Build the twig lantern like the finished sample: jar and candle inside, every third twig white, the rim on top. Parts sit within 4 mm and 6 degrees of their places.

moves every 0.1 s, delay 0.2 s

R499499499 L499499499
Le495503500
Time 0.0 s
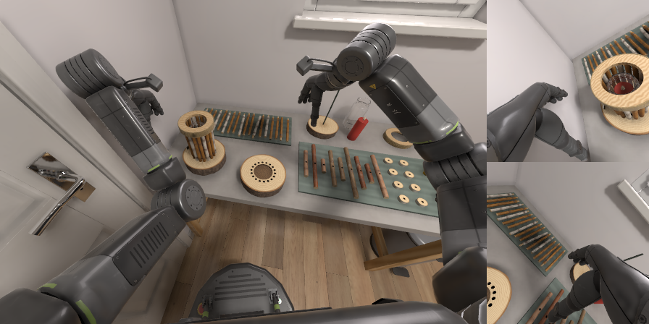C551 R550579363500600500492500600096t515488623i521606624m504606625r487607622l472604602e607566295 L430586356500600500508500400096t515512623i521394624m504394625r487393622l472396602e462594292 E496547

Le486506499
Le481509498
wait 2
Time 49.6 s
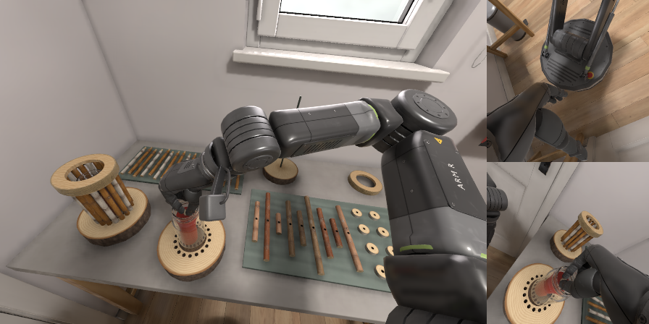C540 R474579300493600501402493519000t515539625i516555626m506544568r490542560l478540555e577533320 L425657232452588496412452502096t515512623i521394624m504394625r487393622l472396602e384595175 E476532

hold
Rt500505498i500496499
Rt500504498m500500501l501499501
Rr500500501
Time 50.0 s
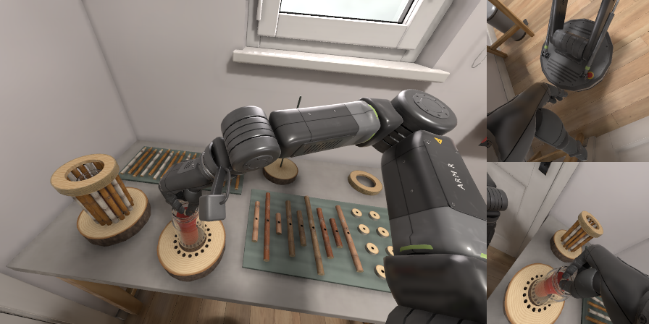C540 R474579300493600501402493519000t515539625i516555626m506544569r490541561l478540555e577533320 L425657232452588496412452502096t515512623i521394624m504394625r487393622l472396602e384595175 E476532

Rt500503499i501496499
Rm500500501r500500502l500500501
hold
Ri500497499m500500502l500500501
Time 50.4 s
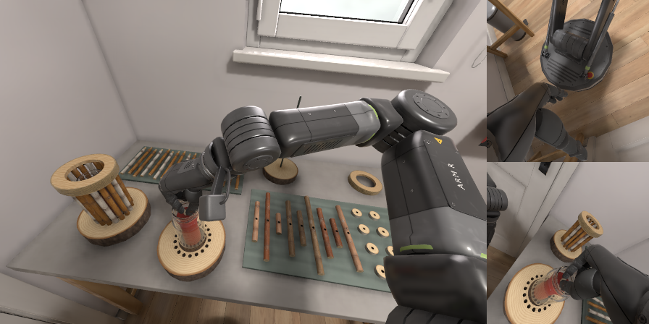C540 R474579300493600501402493519000t515538625i516556626m506544570r490541562l479539556e577533320 L425657232452588496412452502096t515512623i521394624m504394625r487393622l472396602e384595175 E476532

hold
hold
R501498500t500502500i500498500
R501496500t500499500i501500500m500500499
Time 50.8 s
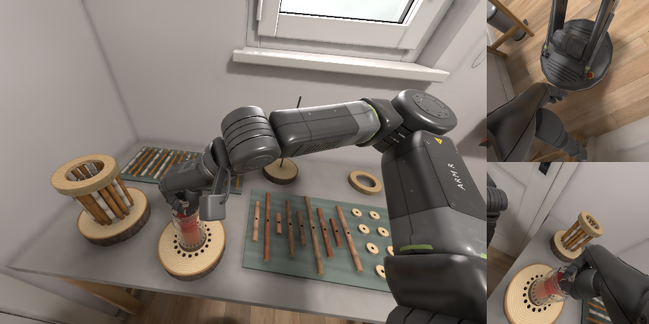C540 R474579300493600501402493519000t515538625i516556626m506544572r490541563l479539557e577533320 L425657232452588496412452502096t515512623i521394624m504394625r487393622l472396602e384595175 E476532

R501493500i500501500
R501492499t500495500i500505500m500499500r500500501
R501488499t500494500i499506500m500500502r500500502l500500501
R501484499l500500502
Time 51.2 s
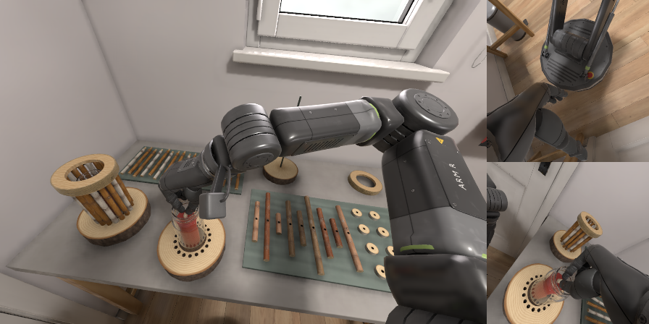C540 R474578300493600501402493519000t515538625i517555626m506544571r490541563l479539557e577532320 L425657232452588496412452502096t515512623i521394624m504394625r487393622l472396602e384595175 E476532

R500479500m500500502
R500478500
R501481500r500500501
R501487499
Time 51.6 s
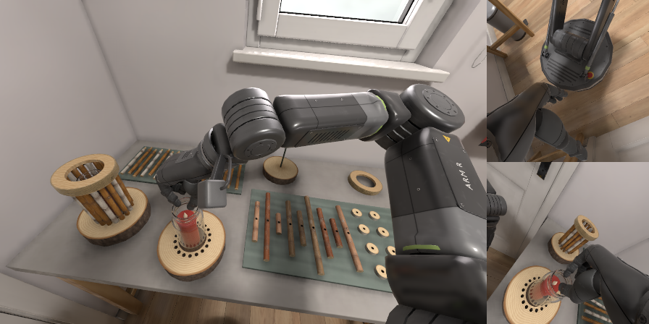C540 R474571300493600502402493519005t515533625i516561626m506544573r490541565l479539559e577529319 L425657232452588496412452502096t515512623i521394624m504394625r487393622l472396602e384595175 E476532

R501493500e500495498
Re500495498
hold
hold
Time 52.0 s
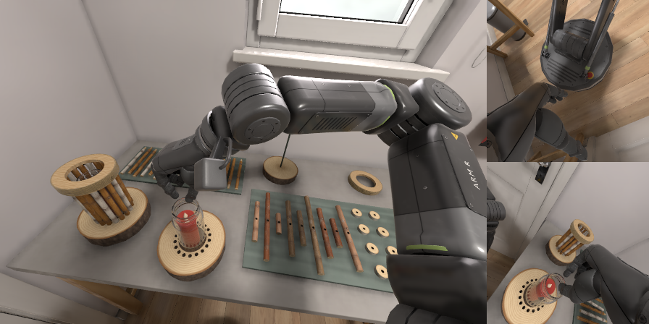C540 R475567300493600502402493519005t515533625i516561626m506544574r490541566l479539559e577527318 L425657232452588496412452502096t515512623i521394624m504394625r487393622l472396602e384595175 E476532

hold
Rt504502500i499505500m500500501
Rt527512497i499522501m499500514r499499505l500500501
Rt545530484i502554492m497529546r498509534l499500517
Rt546547468i506569478m496581545r493551554l492521541
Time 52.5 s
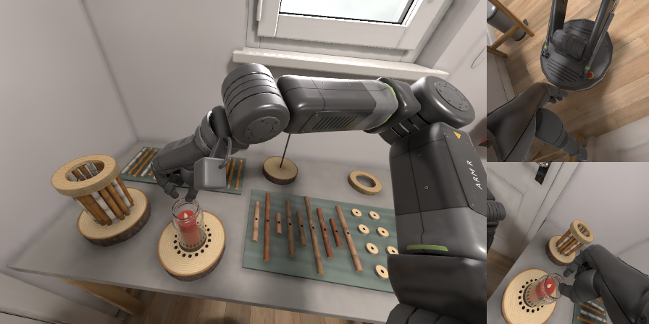C540 R474567300493600501402493519005t517533625i515563626m506544575r490541566l479539559e577527318 L425657232452588496412452502096t515512623i521394624m504394625r487393622l472396602e384596175 E476532

Rt523555457i510557474m498602517r493595533l483564537
Rt499546461i509532478m501580488r494596499l482579513
Rt492526477i506513489r498560477l487559491
Rt493508494i503503497m501508494l497519491
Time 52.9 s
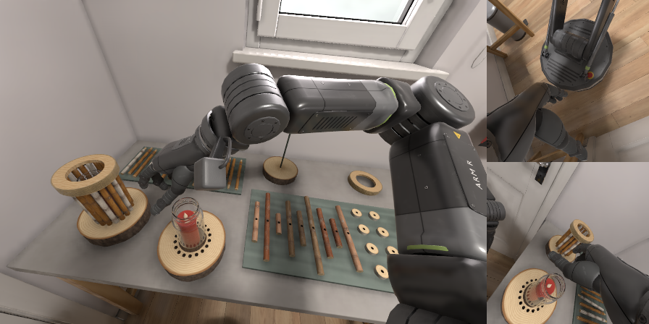C540 R474567300493600501402493519032t570585589i522635606m503629620r483607621l468576605e577527318 L425657232452588496412452502096t515512623i521394624m504394625r487393622l472396602e384596175 E476532

Rt497497506i502493507m500481511r500495503l499503497
Rt492488515i503483514m500424514r503446522l502481510
Rt483483517i503479516m501396477r506403499l512439503
Rt476482513i502477514m501418443r507407458l517423473
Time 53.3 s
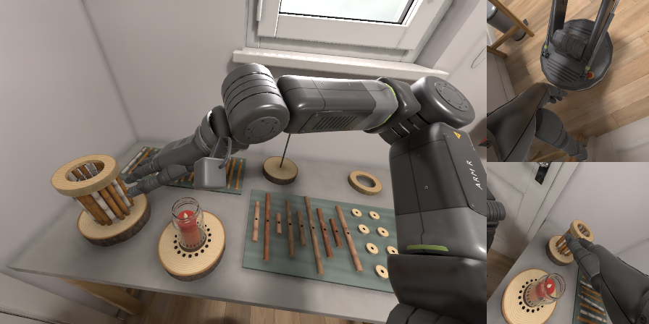C540 R474567300493600501402493519023t560599579i527638603m504637616r483639603l460614593e577527318 L425657232452588496412452502096t515512623i521394624m504394625r487393622l472396602e384596175 E476532

Rt480488506i500484509r507445442l513444453
Rt489493503i499490505l507480460
Rt496498501m500500492r500499486l503500481
Rt499498501i500498501r500500494l501501494
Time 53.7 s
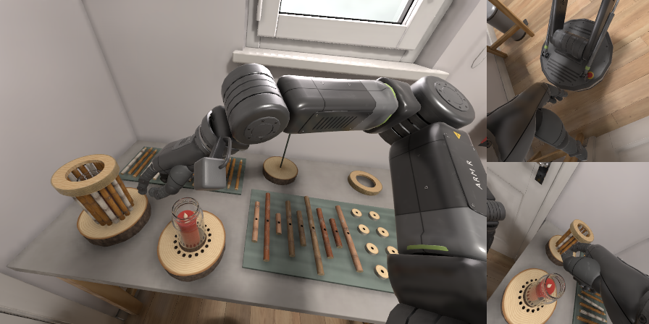C540 R474567300493600501402493519000t535581594i529613620m505540568r491537569l477536565e577527318 L425657232452588496412452502096t515512623i521394624m504394625r487393622l472396602e384596175 E476532

R500499499498504499500t500499499r500501495
R500499497496511497500
R500498495495517496500t499499499
R500498493495519496500t499499500
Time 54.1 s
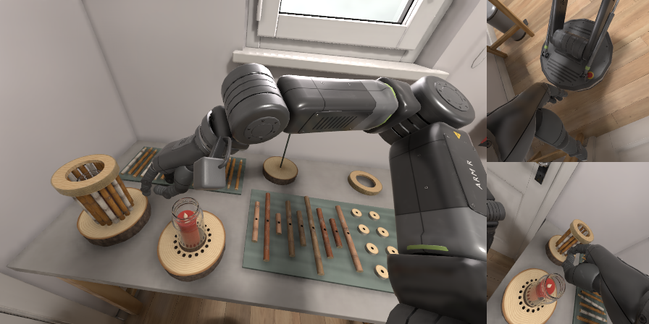C540 R474567300494600501402494521000t533579595i529610621m505540564r491537560l478537555e577527318 L425657232452588496412452502096t515512623i521394624m504394625r487393622l472396602e384596175 E476532

R500498492495519497500
R500498492494519497500
R500498492494519496500
R500498492494519496500e484482494
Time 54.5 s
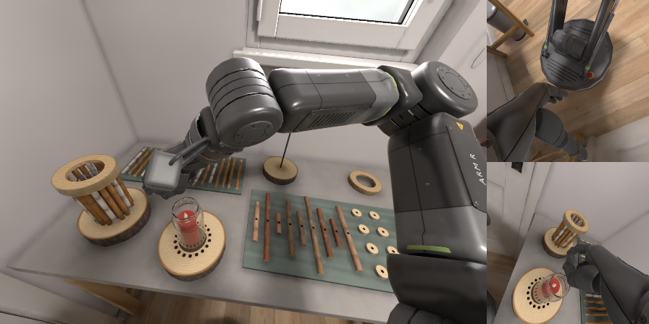C540 R474567297499600493412502547000t532578595i529610621m505540564r491537558l478537555e571520317 L425657232452588496412452502096t515512623i521394624m504394625r487393622l472396602e384596175 E476532

R500498492495519496500
R500498492494519496500
R500498492494519496500
R500498492494519496500
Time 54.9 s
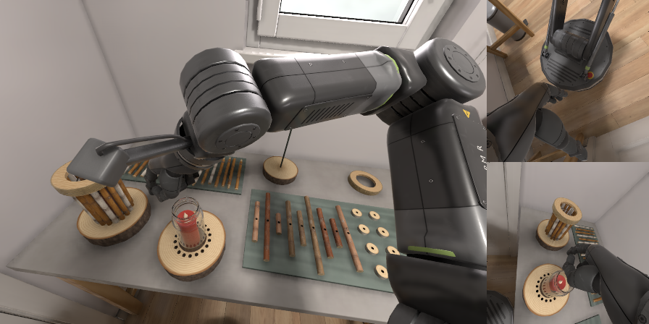C540 R474566294501599485428511568000t532578595i529610621m505540564r491537558l478537555e565513315 L425657232452588496412452502096t515512623i521394624m504394625r487393622l472396602e384596175 E476532

R500498492495519496500
R501498492495519496500
R501498492494519496500e485486491
R501499492494519496500
